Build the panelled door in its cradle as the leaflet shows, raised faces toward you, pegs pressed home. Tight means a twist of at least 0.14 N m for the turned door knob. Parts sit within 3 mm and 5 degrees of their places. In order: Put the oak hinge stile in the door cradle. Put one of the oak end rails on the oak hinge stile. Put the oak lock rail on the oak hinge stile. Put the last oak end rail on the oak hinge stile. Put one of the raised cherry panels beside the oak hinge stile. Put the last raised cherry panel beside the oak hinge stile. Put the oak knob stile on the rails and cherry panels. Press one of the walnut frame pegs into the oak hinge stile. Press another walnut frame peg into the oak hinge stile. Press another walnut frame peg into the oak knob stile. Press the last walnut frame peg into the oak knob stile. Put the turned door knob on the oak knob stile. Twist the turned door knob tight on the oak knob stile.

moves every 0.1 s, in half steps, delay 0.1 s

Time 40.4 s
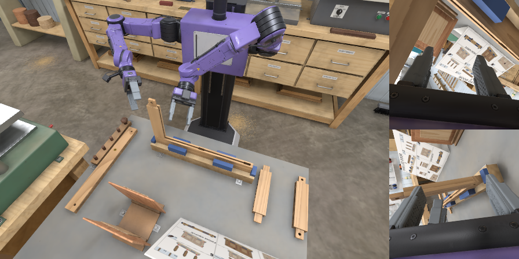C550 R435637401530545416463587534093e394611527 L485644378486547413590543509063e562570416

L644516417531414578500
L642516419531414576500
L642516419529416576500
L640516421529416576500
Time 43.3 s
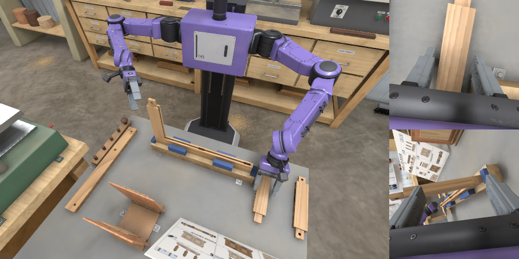C550 R435637401529546416463586534093e394611527 L559680324485591461407500537057e618611410

L497524488e486514493
L498514494e492508495
Le498502500
hold
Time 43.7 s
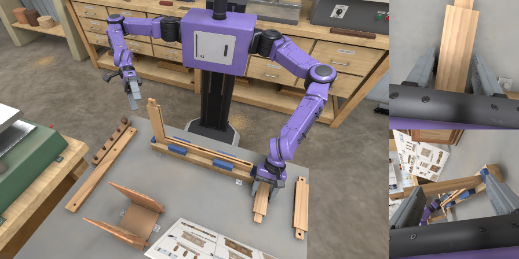C550 R435637401530545416463586534093e394611527 L558685321485591461407500537057e615613408

hold
hold
hold
L500500500500500500460
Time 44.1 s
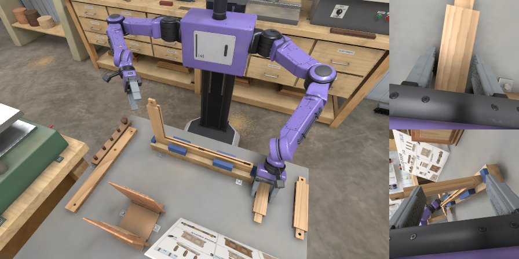C550 R435637401530545416463587534093e394610527 L558685321485591461407500537057e615613408

L500500500500498500460
L500500500500498500460
L500500500500500500490
L500488502500504498490
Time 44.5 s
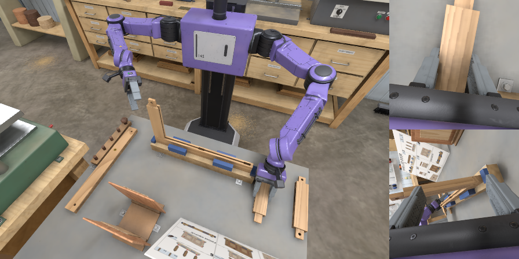C550 R435637401530545416463586534093e394610527 L558685321485591460407500537045e615613408

L502466504498508494490
L503432508495516486500
L505400512490526475500
L501382522484540463500
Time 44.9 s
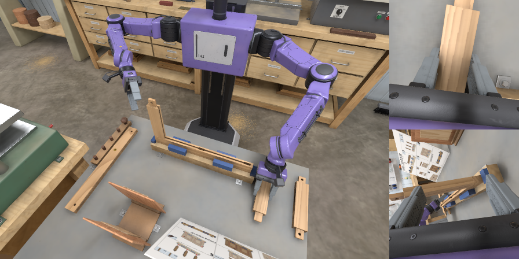C550 R435637400530546416463586534093e394610527 L558681322486591460408503540045e616611408

L496378530479554449500
L489384539476564438500
L485392543475574430500
L479396547473578426500
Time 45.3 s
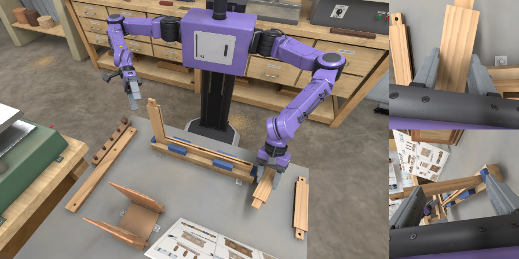C550 R435637401530545416463587534093e394610527 L558662326496588453426529561045e619601411

L477398549471580422500e507446518
L467404550469582422500e503446518
L457414549469582422500
L439428550469582422500
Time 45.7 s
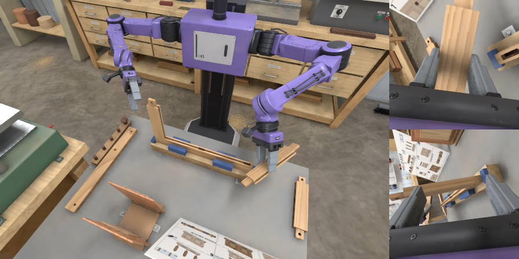C550 R435637401530545416463586534093e394611527 L555646333507578438477562575045e620592414

L422446551471582422500
L406462554471580424500
L394474555471580424500
L386482557471582424500
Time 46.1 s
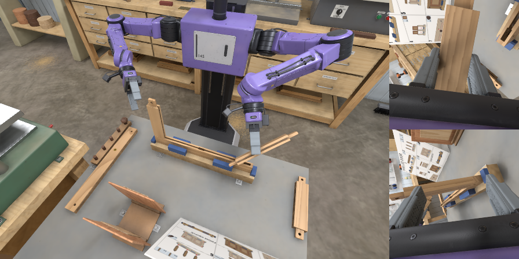C550 R435637401530545416463586534093e394610527 L544636342505563422539570560045e617583415

L382486558471582424500
L380488560471582424500e430456497
L380490560471582426500
L380492560471580428500
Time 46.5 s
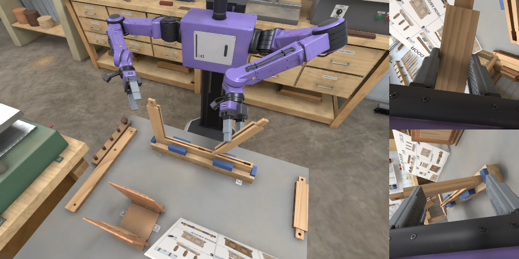C550 R435637401529545416463586534093e394610527 L525633351491550414585550520045e606574414

L386496559473576430500
L404506550476564440500
L431520538483548457500
L460528521490528475500
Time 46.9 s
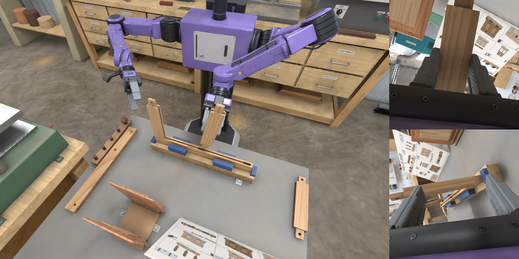C550 R435637401529545416463586534093e394611527 L506633360472543414596512475045e594568415

L481532511
L494524504
L498514502500502500500
hold
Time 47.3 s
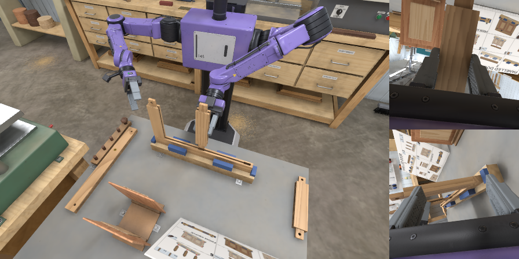C550 R435637401529545416463586534093e394611527 L501637363466542416593500463045e589567415

hold
hold
L502502500
L500506500
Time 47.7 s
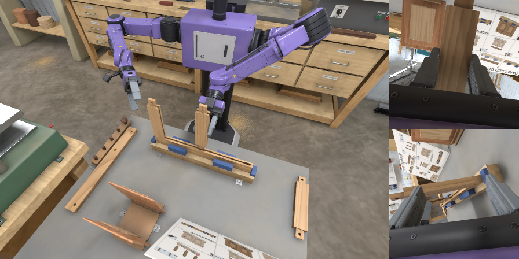C550 R435637401530545416463586534093e394611527 L501638363466543416593500462045e589568414

L500510500498500500500
L500514500
L502512500
L502510500
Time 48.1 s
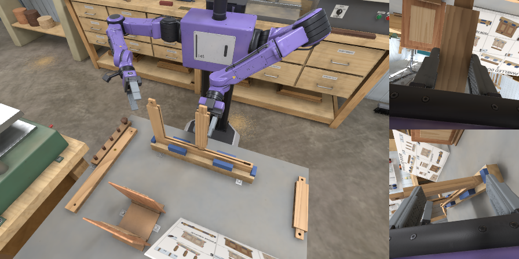C550 R435637401530545416463586534093e394611527 L501640363466542416593500462045e589568414

L500506500
L500504500
hold
hold
